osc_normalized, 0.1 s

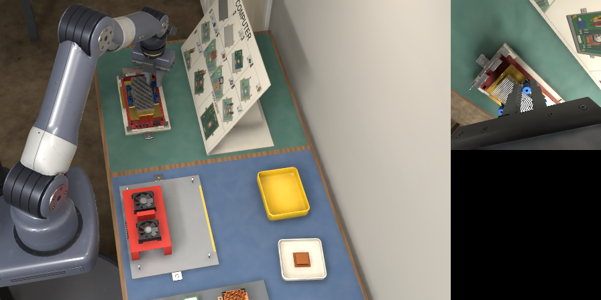R 382 426 879, 0 0 -100, 88 -48 0, 20. Base. Camera 236 -845 2269, 17 57 -80, 98 -21 6

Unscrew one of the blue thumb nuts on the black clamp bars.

[0.001, -0.003, 0.000, -0.002, 0.000, -0.290, 0.64, 0.000, 0.000, 0.000]
